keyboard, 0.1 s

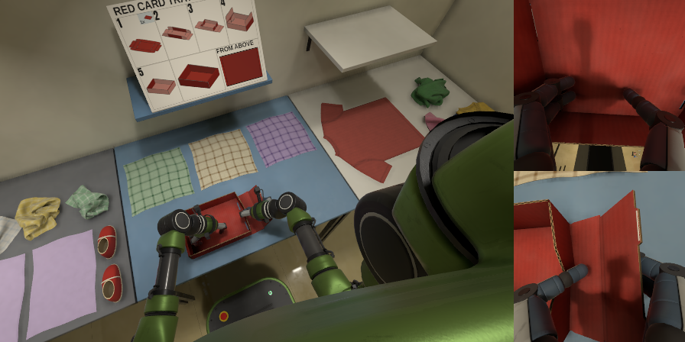R -14 921 374, -28 84 46, 90 6 43, 29, tips 0 -23 128, 12 22 131, -12 23 131. L -178 922 256, -1 100 1, 93 0 37, 68, tips 0 43 144, 12 -43 145, -12 -42 145. Base. Camera 940, 0 86 51, 100 0 0

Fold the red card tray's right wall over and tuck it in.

R> a2 r1 s1 e1 l1 x2 L> z3 thumb 0 1 0
